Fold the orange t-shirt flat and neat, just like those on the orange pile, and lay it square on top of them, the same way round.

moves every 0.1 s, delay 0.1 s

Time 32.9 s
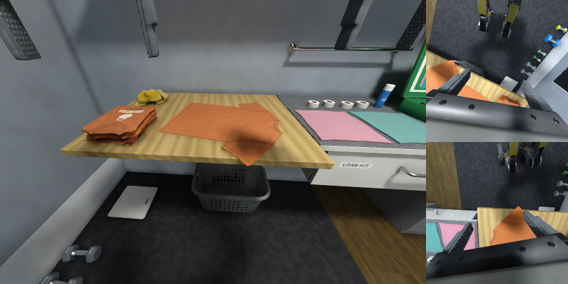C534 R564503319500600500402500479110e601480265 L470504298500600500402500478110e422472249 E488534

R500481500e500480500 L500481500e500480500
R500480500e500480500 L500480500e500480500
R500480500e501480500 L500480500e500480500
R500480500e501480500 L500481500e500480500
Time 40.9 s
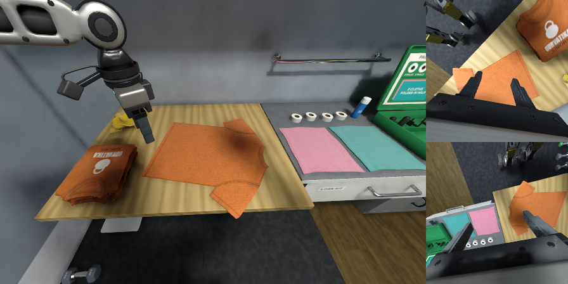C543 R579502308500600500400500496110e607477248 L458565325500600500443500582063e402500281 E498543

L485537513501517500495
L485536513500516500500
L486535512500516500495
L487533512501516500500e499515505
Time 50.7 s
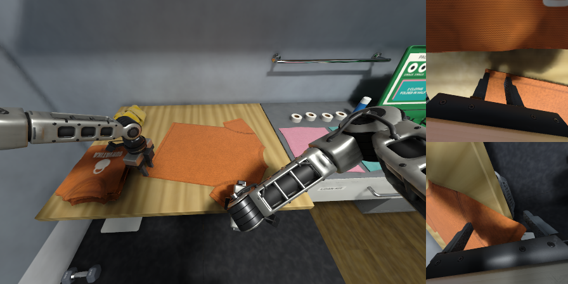C543 R524631312508586550486550415110e578546306 L437626342500600500516500599033e402533291 E498543

hold
R500497499500500500488 L500503499500500500496
R499494497500500500470 L500503499500500500490
R499492496
R499492495500500500480 L500503499499500500497
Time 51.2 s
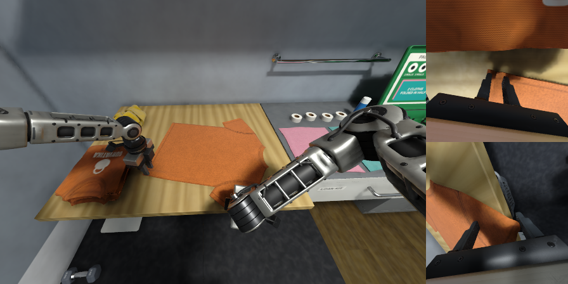C543 R524629311508586550486550415080e578546306 L437626342500600501516499599023e402533291 E498543

R499493494
R498492495500500500484 L500503499500500499496
R498493493
R498492495500500500485 L499504499499500500496
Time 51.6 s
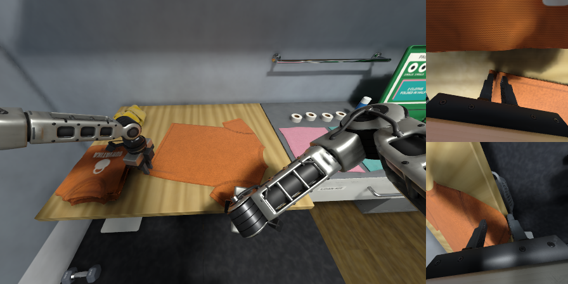C543 R523625307508587550487550415044e577544306 L437626342500600501516499599017e402533291 E498543

R499495494500500500500
R499496497501500500488 L500504499500500500496
R499499497500500500500
R499501497499500500491 L499504499499500500497
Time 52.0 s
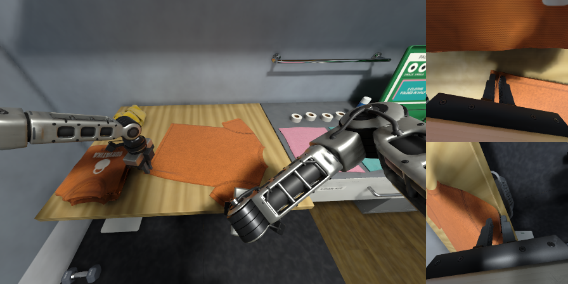C543 R523624305508586550487551415018e577544306 L437626342500600501516499599009e402534291 E498543

R500503497
R500503496500500500491
R499503496 L500504499500500500500
R499503496
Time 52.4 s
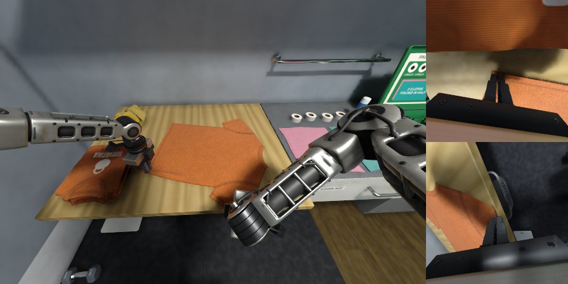C543 R523625304508586550486550415002e576546306 L437626342500600500516500599005e402534291 E498543

L499504499500500500490
hold
hold
R500500500 L500500500
L501497500
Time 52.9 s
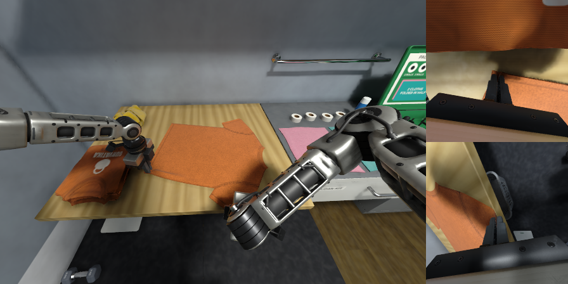C543 R523625303508586550486550415002e576546306 L437626342500600501516499599004e402533291 E498543

R502500498498500500500 L501496497500499500500
R503499495497499500500 L502496493
R504499492496498501500 L502498490500498500500e497493498
R505499491496498501500 L503499488499498500500e496495498
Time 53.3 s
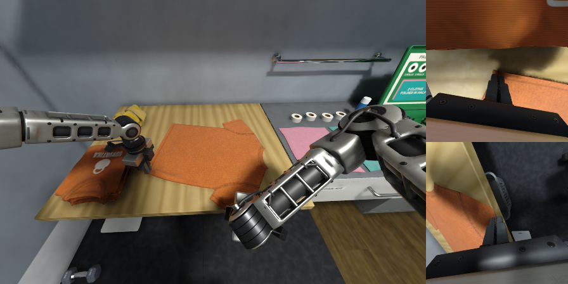C543 R523625302507588547487548413002e577546306 L438625340500600501515499599004e401533290 E498543

R506498489495498501500 L504500485499498500500e493499495
R507498487494498500500 L503500483500497500500e490503492
R508497487493497500500 L504499482500497500500e490502492
R508498486493497501500 L505500479500497500500
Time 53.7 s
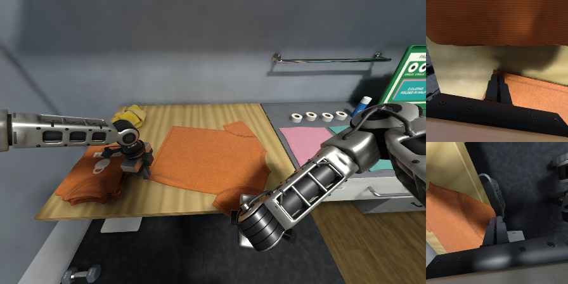C543 R526623296505591540490541409002e581544305 L439624333500600501511499599004e398531288 E498543

R509499487492497501500 L505500478500497500500
R509500487492497500500 L505500478499497500500
R509500488492496500500 L505501478499496500500
R509501488492496500500 L505501478500496500500
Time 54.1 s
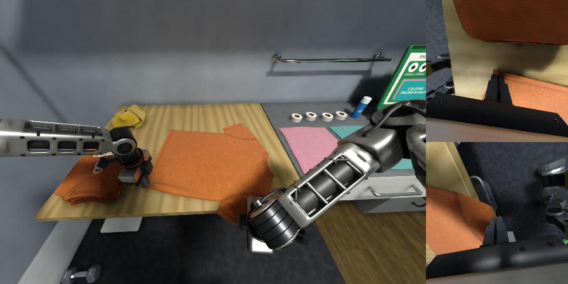C543 R530623291502595530494530405002e588541303 L442624323500600500506500600004e395531284 E498543

R509501489492497501500e519499490 L505500478500497500500
R508500489492497501500e518501489 L505500479499497500500e493503494
R507500489493497500500e514500492 L505500480499497500500e491508492
R506500491494497500500e508497495 L504501482500497500500
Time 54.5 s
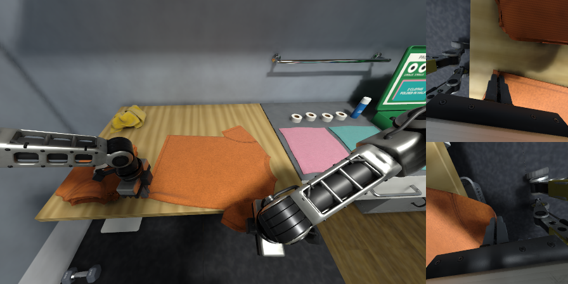C543 R534624286500598518499518402002e595540299 L444625314500600500501500600004e392532282 E498543

R506500492494498500500 L503500485
R505500493495498500500 L503500487500498500500
R504500495496498500500e505499496 L503500490
R503500496497499500500e507502495 L502501492499498500500
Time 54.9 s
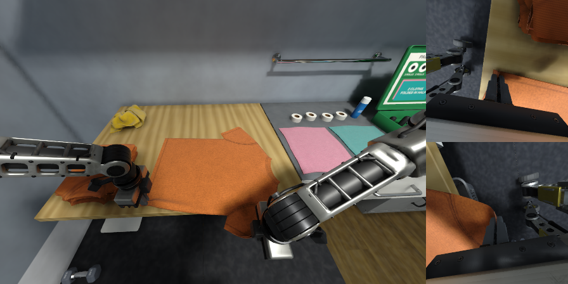C543 R536623283499599511502511401002e599539297 L445624308500600501498499600004e390533279 E498543

R502500498e505503496 L501501495
Re501501499 L500500498
hold
hold
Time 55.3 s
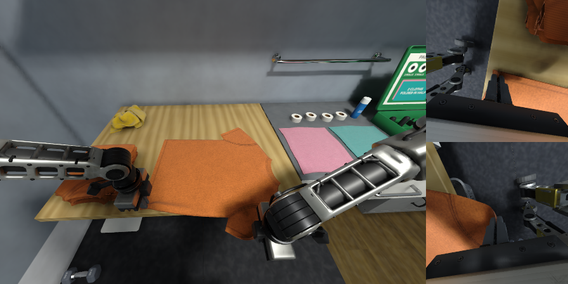C543 R537623282499600509503509400002e601539296 L446625306500600500497500600004e389534279 E498543

hold
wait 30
R500494500499500499500 L500498500499500500500
R500488501498500499500 L500495500498500500500
R500484502498500500500 L500494501498500500500
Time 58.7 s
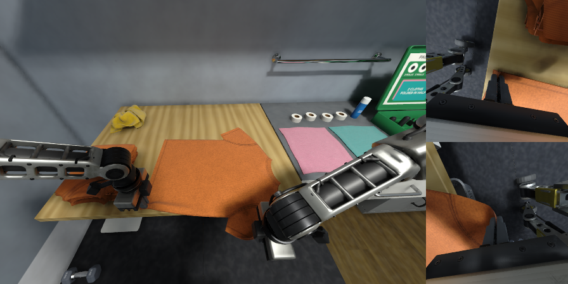C543 R537622282500600509503509400002e600539296 L446624306500600499497501600004e389534279 E498543

R500482503498500500500 L500493502497501500500
R500481506497500500500 L500492502497501500500
R500480509497500500500 L500492503497500500500
R500479513497500500500 L500492504496500500500
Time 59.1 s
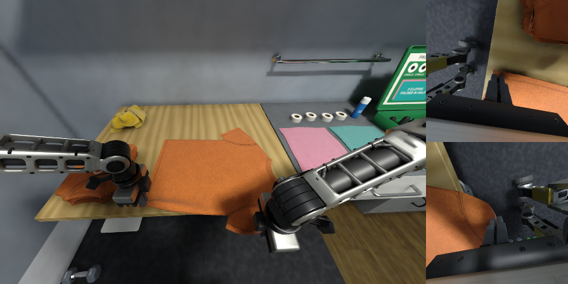C543 R537615283500600505503505400002e602533295 L446621307500600496498504600004e390532279 E498543

R500479516497500500500 L500492505496500500500
R500479520497501500500 L500492507496500500500
R500479524497501500500 L500492508495500500500
R500480527497500500500 L500492509495500500500
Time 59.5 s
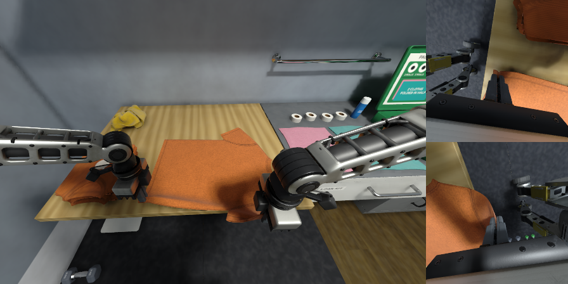C543 R537605290500600501502501400002e605526293 L446618309500599490498510599004e391531280 E498543

R500482531496500500500 L500493510495500500500
R500484535496501500500 L501493511495501500500
R500487537497501500500 L501494513495501500500
R501491539497500499500e490494507 L500496513495500500500
